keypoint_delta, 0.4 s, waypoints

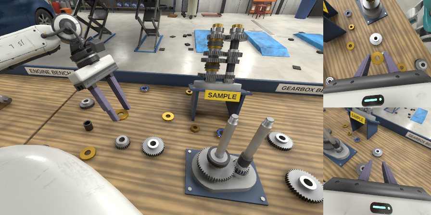R 472 309 198, -25 68 69, 94 0 34, 37. L -131 334 375, 40 89 -20, -44 0 -90, 49. Base. Head 40 40. Camera 455, 0 65 76, 100 0 0

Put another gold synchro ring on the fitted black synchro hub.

R500500500 L609425443509498510498498493 B500500500
